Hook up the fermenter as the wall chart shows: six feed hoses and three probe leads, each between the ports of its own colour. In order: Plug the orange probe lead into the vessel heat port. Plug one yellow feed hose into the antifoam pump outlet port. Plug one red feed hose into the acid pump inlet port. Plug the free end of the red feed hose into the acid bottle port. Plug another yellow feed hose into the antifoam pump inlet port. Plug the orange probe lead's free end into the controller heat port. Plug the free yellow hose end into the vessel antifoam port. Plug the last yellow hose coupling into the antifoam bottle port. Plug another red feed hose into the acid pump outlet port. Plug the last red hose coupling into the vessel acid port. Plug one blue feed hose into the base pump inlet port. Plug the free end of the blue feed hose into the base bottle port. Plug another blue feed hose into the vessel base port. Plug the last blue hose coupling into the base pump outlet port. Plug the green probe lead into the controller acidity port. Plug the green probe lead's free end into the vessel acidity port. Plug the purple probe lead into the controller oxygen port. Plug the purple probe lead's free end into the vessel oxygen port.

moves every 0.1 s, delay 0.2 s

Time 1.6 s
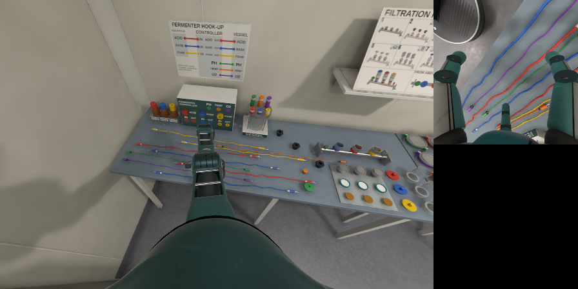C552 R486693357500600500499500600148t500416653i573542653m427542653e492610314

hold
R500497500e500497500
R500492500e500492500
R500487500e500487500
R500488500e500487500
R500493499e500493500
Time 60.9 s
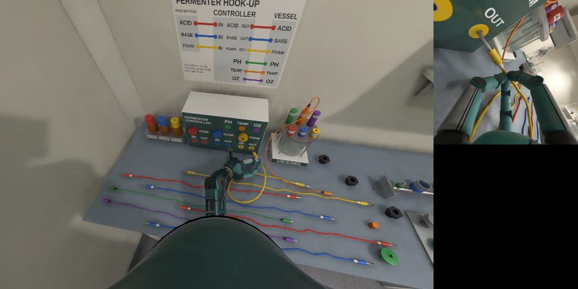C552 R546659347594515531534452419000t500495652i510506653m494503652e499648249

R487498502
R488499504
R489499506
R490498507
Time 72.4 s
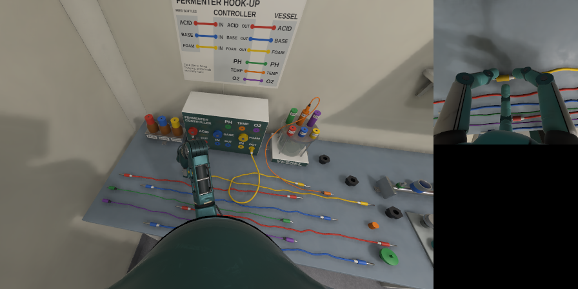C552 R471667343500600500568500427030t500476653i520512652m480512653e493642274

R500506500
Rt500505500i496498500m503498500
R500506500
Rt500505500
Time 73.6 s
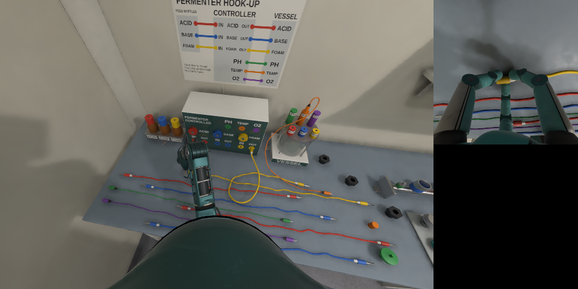C552 R470669344500600502568501427016t500484652i513508652m484509652e493642273

R501496499t500512494
R501487500
R500478500t500507496
R500480500t500506497i489494493m516491491
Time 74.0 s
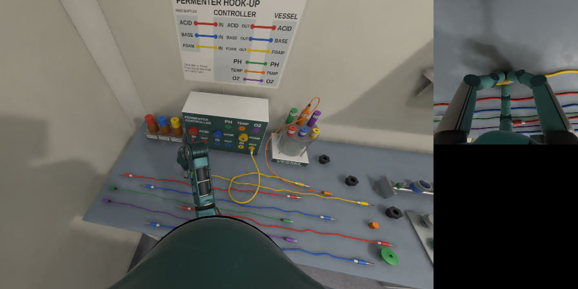C552 R471668343500600501568500427008t500492649i509505649m484509652e494642273

R500490500m510494494
Rt500494505i505503505m494504505
Rt500497504i503502504m497502504
Rt500499503i501501503
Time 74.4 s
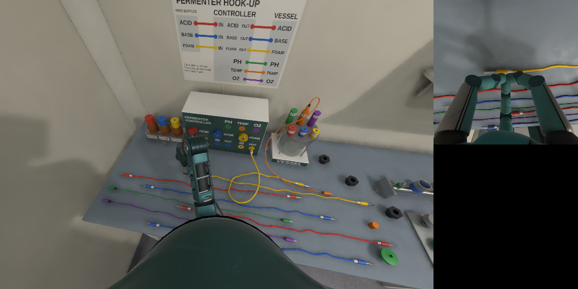C552 R471661343500600501568501427000t500493648i506504648m493504648e493641276

Rt500504501i498499501m502499502
Rt500505500i497498500
R498499500t500505500i496498500m504498500
R491499502i496497500m505497500
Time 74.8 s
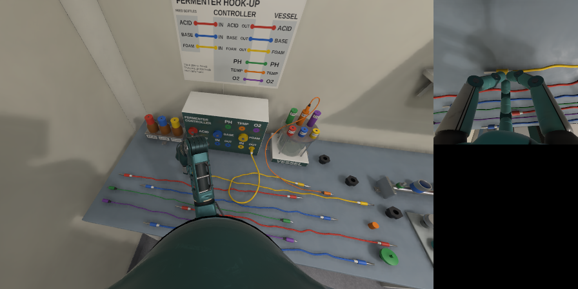C552 R471661343500600501568500427004t500490652i509505652m490506652e493641276

R490499502t500505498i495497497m506497497
Rt500506497i494496496m507496496
Rm506497496
Ri494496497m506496497
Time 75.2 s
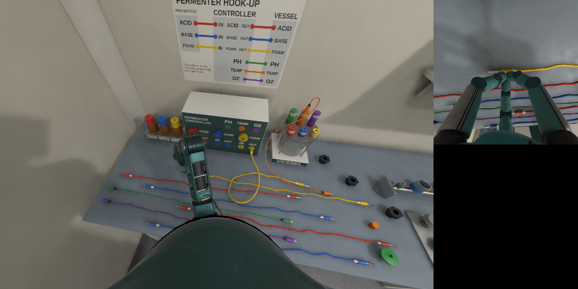C552 R468661344500600501568500427000t500493654i507504654m492504654e492641277

R503504501500501500500t500504497i495497497m504497497
R508511502499503500500t500495499i503501499m497501499
R509516502499504500500t500486499i510506499m490506499
R505515501t500484500i513507500m487507500
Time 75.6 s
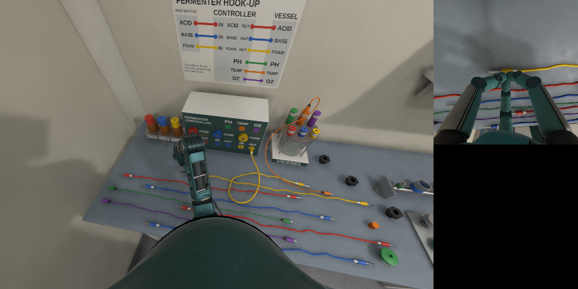C552 R468661344500600501568500427000t500493653i507504653m493504653e492641277

R502513500
R500512500t500495500
R500508500
R500506499t500503500i498499500m502499500
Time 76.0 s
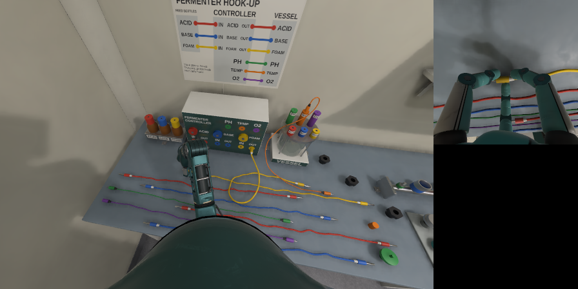C552 R471668344500600500565500424026t500478653i518510652m482511652e493642274

Rt500504500i497498500m503498500
hold
Rt500504500i497498500m503498500
Rt500504501i497498501m503498501
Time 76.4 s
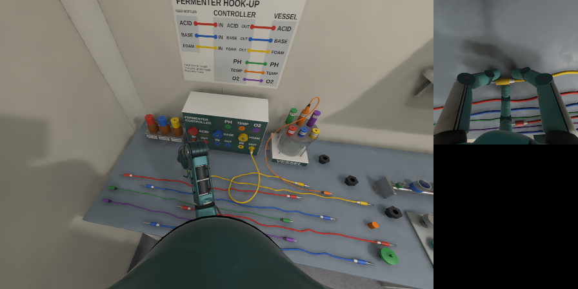C552 R471669345500600501565501424025t500480652i518510652m482511652e493642274

Ri497498501
Rt500499500i496498500m499501500
Ri495497500
Rt500504498i497498498m504498498
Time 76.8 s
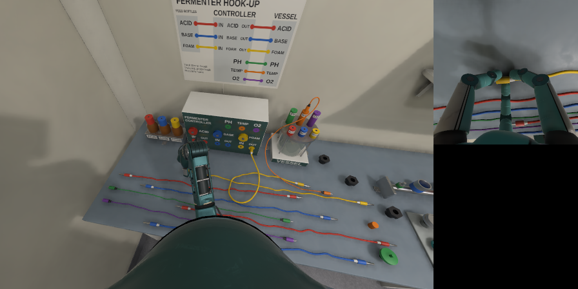C552 R471669345500600501565501424019t500483653i515509652m484509652e493642274

R500506499t500510496i490494494m512493495
Rt500515494i485491491m518489491
Rt500514494i484491490m519489490
hold
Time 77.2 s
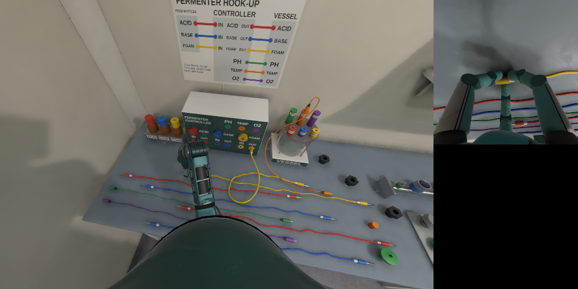C552 R471669345500600501565501424014t500485651i511506651m485509651e493642274

hold
R500499500t500511494
R500492500
R499482500
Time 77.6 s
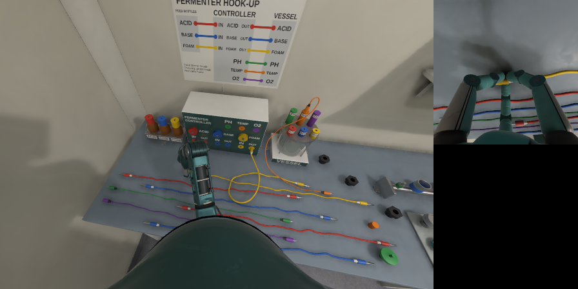C552 R471669345500600500565500424010t500489651i509505650m485509651e493642274

R500477500
R500484500
R500494500
hold
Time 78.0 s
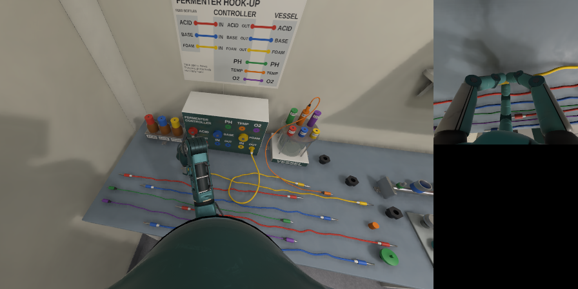C552 R471664344500600500565500424006t500492649i507504649m484509652e493641276

hold
hold
R491499502t500509495i485491490m523487486
R482498505t500512493i482490487m527485483
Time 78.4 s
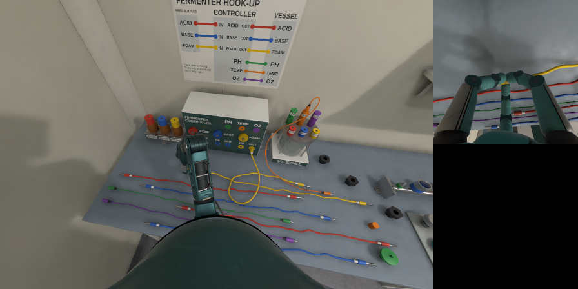C552 R471661344500600500565500424006t500492649i507504649m484509652e493641277

R475497507i481489486m527484482
R470497508
R467496508t500512493
R467496508
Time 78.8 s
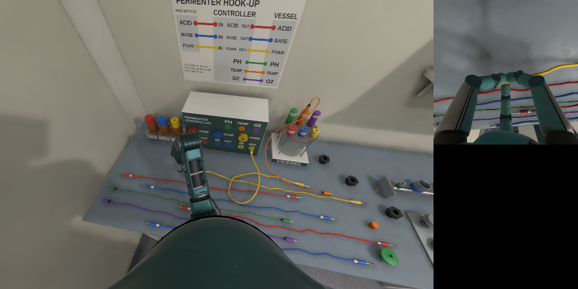C552 R466661346500600500565500424006t500493649i507504649m484509652e489639280

R467496508
R468496508
R468497508501499501500
R467499508501497501500
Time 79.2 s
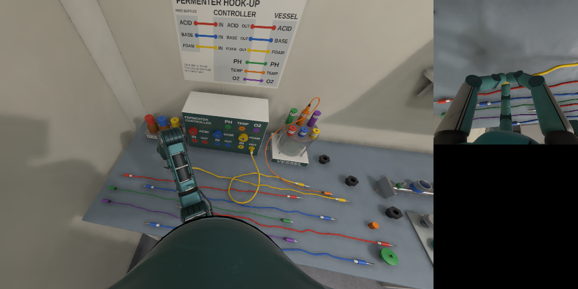C552 R450659350500600500565499424006t500493649i507504649m484509652e482635284

R467502507500493501500
R467505506500488502500
R467508506500485503500
R469510505501485503500
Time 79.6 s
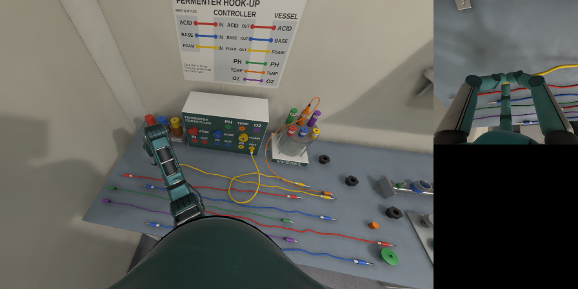C552 R435659353500600500569500428005t500493649i507504649m484509652e475631289

R476512503501488502500
R483513501500491502500
R491512500500495501500
R498511500
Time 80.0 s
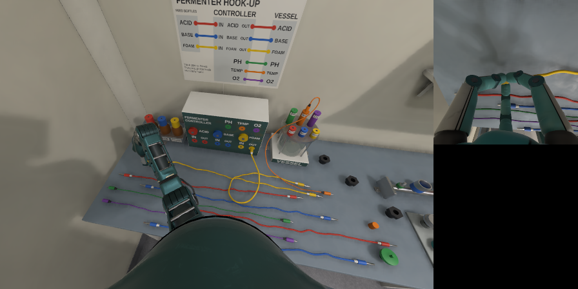C552 R422663355497600500583502444005t500493649i507504649m484509652e470627292

R501509500
R501506500t500509495i485492490m521488488
R500503500t500503499i495497497m508496497
Rt500499500i501500500m499500500
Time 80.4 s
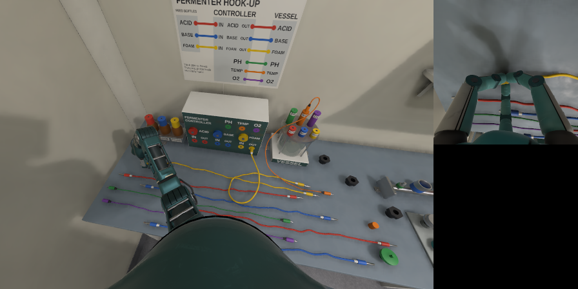C552 R420668355496600499585503448005t500493649i507504649m484509652e470627292

Rt500499500i501501500
Rt500498500i502501500m499501499
Rt500498500i502501500m499501499
Rt500492501i507504501m496502500
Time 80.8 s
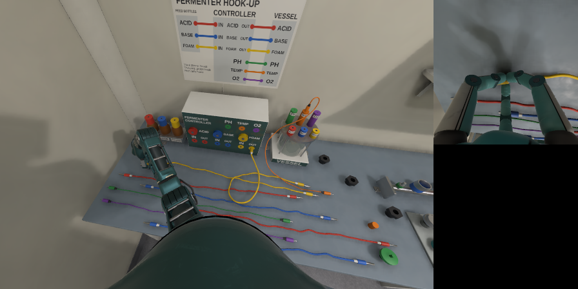C552 R419668356496600500585503448009t500492649i508505649m482510653e470627292

Rt500487502i511506502m495503500
Rt500487503i510506503m494503501
Rt500493502i506503502m495503500
R500499500
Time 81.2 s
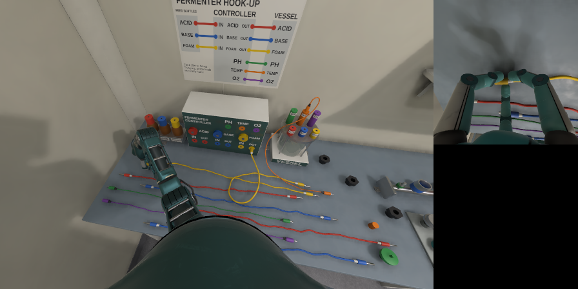C552 R419669355496600499585503448021t500484650i514508650m480512652e470627292

R500494500i502501501m497502500
R501488501m501499501
R501481501m504498500
R501478500m505497500
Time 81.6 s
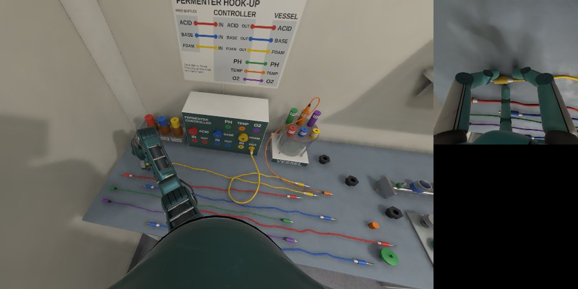C552 R420668355496600499585503448033t500477652i520511652m475514652e470627292

R501485500
hold
R500500500
hold
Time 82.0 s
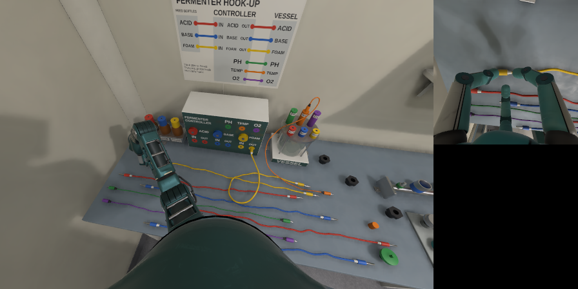C552 R420660356496600500585503448031t500477652i520512652m479512652e469625293

R501498500t500502500i498499500m502499500
R508489499500502501500t500504500i496498500m504498500
R517479499500505501500t500499500i499500500m501500500
R528473497500507500500t500505498i492496497m508496497
R537471495500509500500t500501500i499499500m501499500
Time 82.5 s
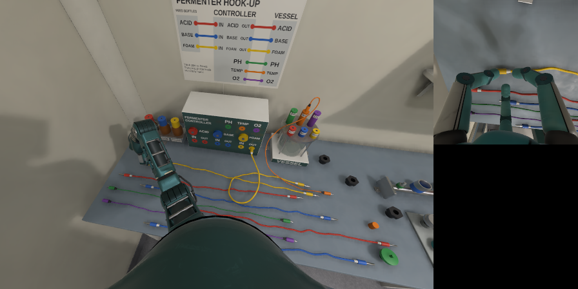C552 R421659355496600499585503447028t500478652i520511652m481511652e470625293

R543475493500510500500t500505498i493496497m507496497
R547481493500510499500t500511495i485492492m514492492
R550487492499511499500t500499501i502501501m498501501
R551492491499511499500t500500501i499499500m501499500
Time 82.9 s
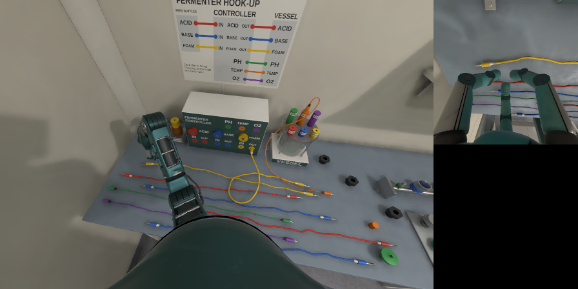C552 R436646354495600501577505436018t500481651i515508651m486508651e476628293

R552496490499511499500t500494504i509505505m491505505
R552499489500511499500
R552501489500511499500
R552502489500511499500
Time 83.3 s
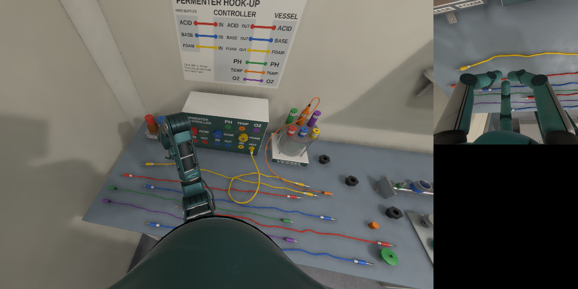C552 R459642350495600502565504424012t500483651i511507650m489507650e486632291

R551502489500511499500
R551502489500512499500
R551502488500512499500
R551502487500512499500
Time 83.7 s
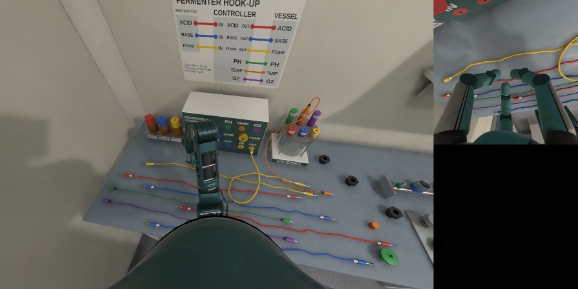C552 R481642345496600504551505414021t500481653i516509653m484509652e496637286

R551501487501512498500
R550500487501512498500
R550499486500512499500
R549499486499511499500
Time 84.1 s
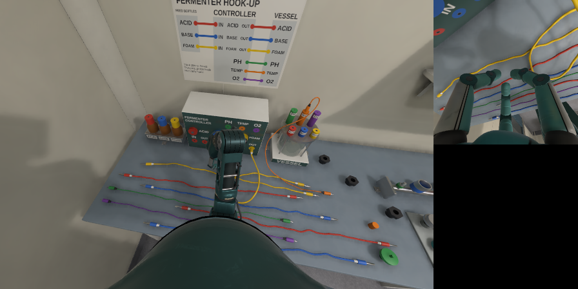C552 R504643339498600505535506406021t500481653i516509653m484509652e505639280

R550500485499511498500
R549500484499511498500
R548502482499511498500
R548504482499511498500
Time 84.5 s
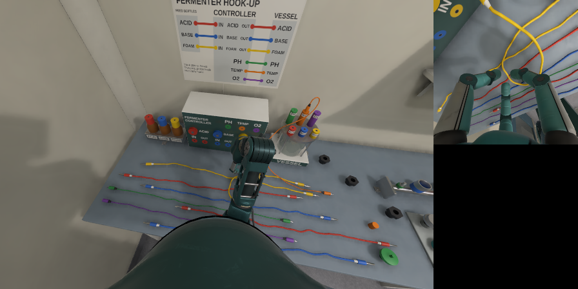C552 R523643334500600505520505402021t500481653i516509653m484509652e514640277

R547507481498511499500
R547510481497511499500
R544517480497511499500
R539521481497510500500
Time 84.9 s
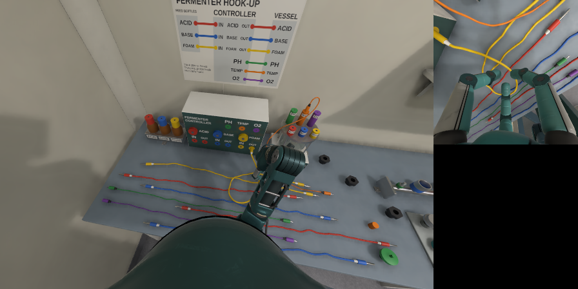C552 R548644325502600503501503400021t500481653i516509653m484509652e522639273

R531522483497508500500
R522520487498506499500
R511512493
R503504498499501499500
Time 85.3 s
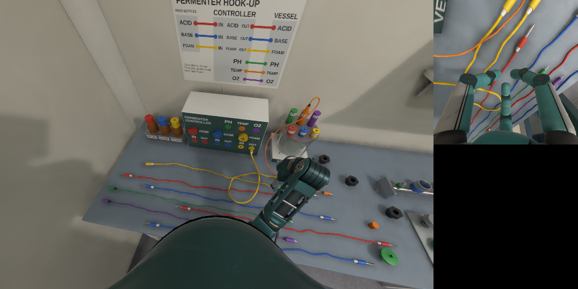C552 R565653316501600498486499401021t500481653i516509653m484509652e525640267

hold
hold
R500508500
R501517500
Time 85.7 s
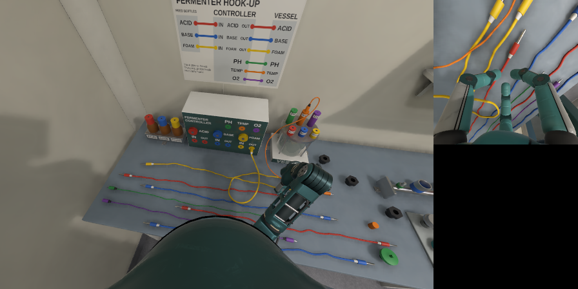C552 R568656314502600497483497401021t500481653i516509653m484509652e525641266

R501521500500499499500
R500521500
R500517500
R500513500
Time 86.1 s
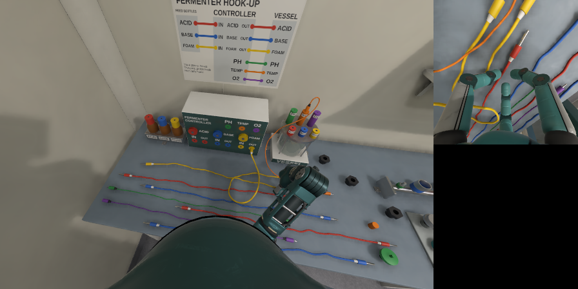C552 R568662314503600497484497401021t500481653i516509653m484509652e522642264

R501510500
R501507500
R500504499
Rt500499500
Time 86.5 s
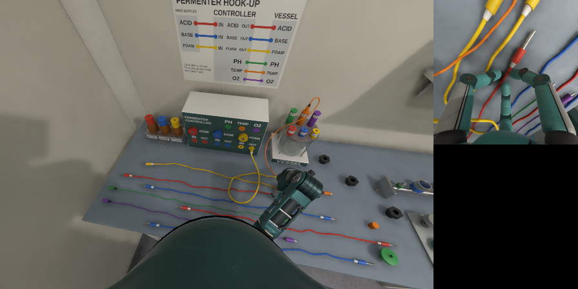C552 R568668314503600497484497401021t500481653i516509653m484509653e520643262

Rt500505500i495497500m504498500
Rt500504500
Rt500504500
Rt500504500i495497499m504498500
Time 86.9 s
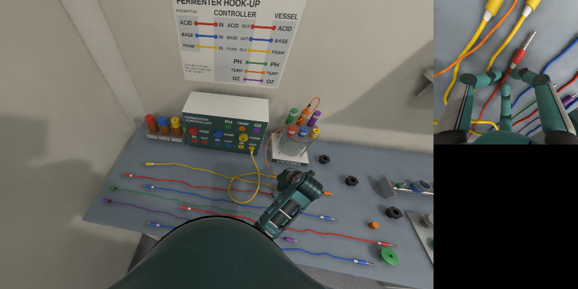C552 R569669315504600498484498401019t500482652i516509653m484509652e520643261

Ri495497500
Rt500504501i495497500m504498501
Rt500505500i494497499
R499505499499500500500t500506500i493496499m505497500
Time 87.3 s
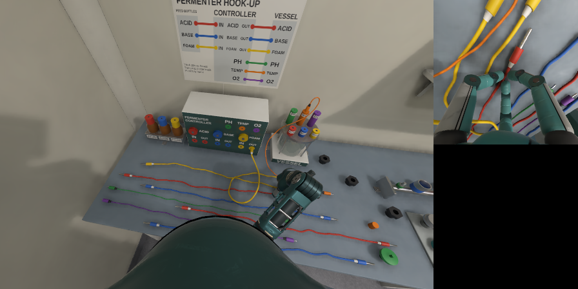C552 R569668315504600498484498401010t500487652i511506653m488507652e520643261

Rt500503499i492496498m507496499
Ri496498498
Rt500505498i494497497m504497498
Rt500514494i485491491m513493492
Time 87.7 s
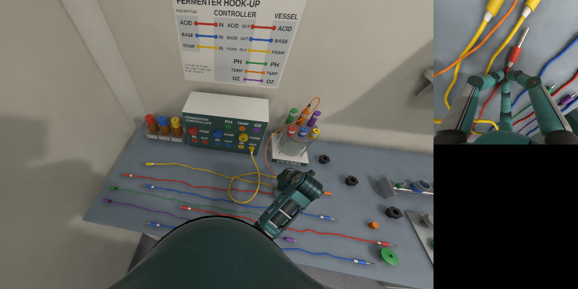C552 R569668315504600498484499401007t500488655i509505655m489506654e520643262

Rt500521489i475486483m522487484
Rt500526484i469482475m528484477
R500502498m527484478
R500495498
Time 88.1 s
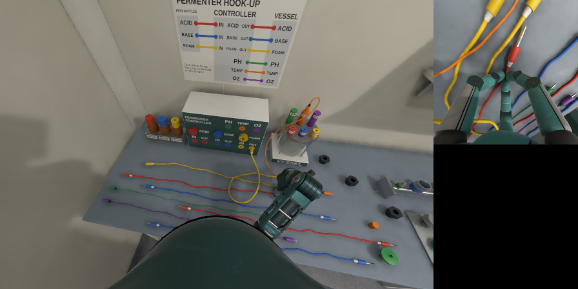C552 R569668315504600498484499401003t500489654i508504654m492505653e520643261

R500482499t500525485
R500468500
R500470500
R500485500
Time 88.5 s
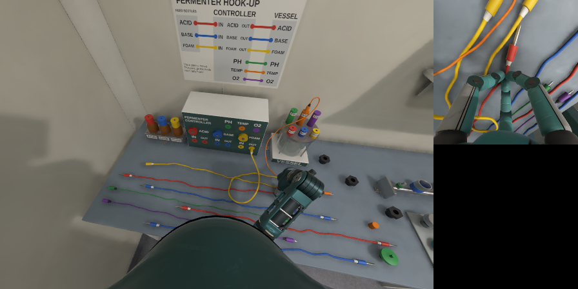C552 R568666314504600497484498401002t500489654i507504654m492505653e521643262

hold
hold
R496488501504499503500
R492474502508497506500
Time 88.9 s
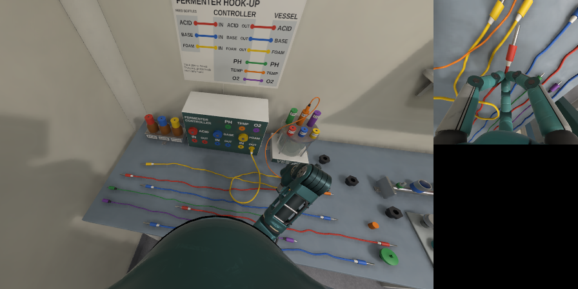C552 R568657314504600497484498401002t500489654i507504654m492504653e525641265

R491464503511494507500
R491459504512492507500
R491457505513490506500
R491459505513488505500
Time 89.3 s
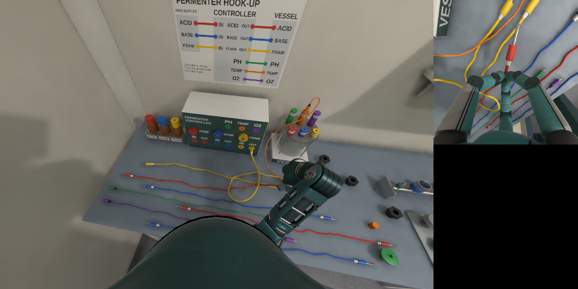C552 R565647315497600508489507401002t500489654i507504654m492504653e529639266

R491462504512487505500
R490464503512487505500
R488468500512487505500i471483476
R486471497512486505500
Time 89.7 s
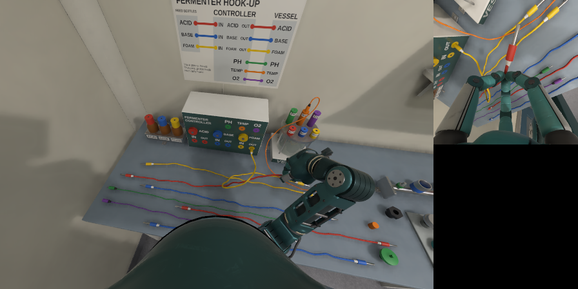C552 R561629318487596525505526404002t500489654i507504654m492504653e539634268

R484475494511486505500
R480480490510486505500
R475485486510486506500
R470489483510486507500
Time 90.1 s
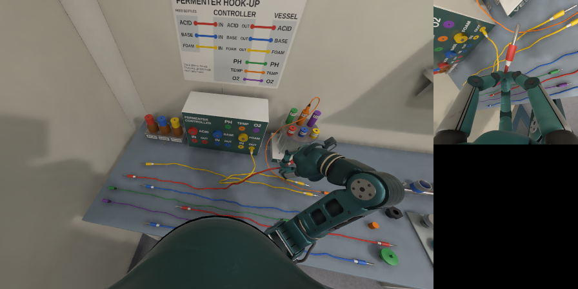C552 R554616317474589537521543412002t500489654i507504654m493504653e545630266

R464494480510486507500
R459499481510486507500
R454503484509487507500
R451504489509488507500
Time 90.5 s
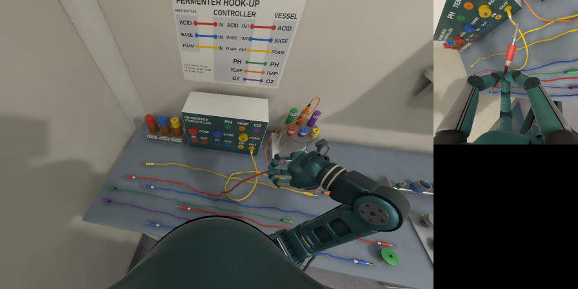C552 R543611311461581543533556424001t500489654i506504654m493504653e543633261

R449503497510489507500
R450502504511491507500
R452500512512492508500
R455498519513493509500
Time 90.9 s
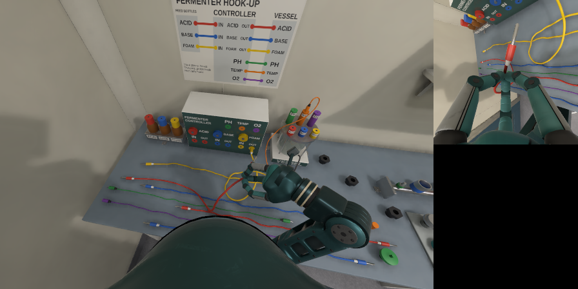C552 R519611305443568546540572443001t500489654i506504654m492504653e529641256

R460499527514495509500
R465501534513497509500
R470506539511499509500
R474513541509500508500
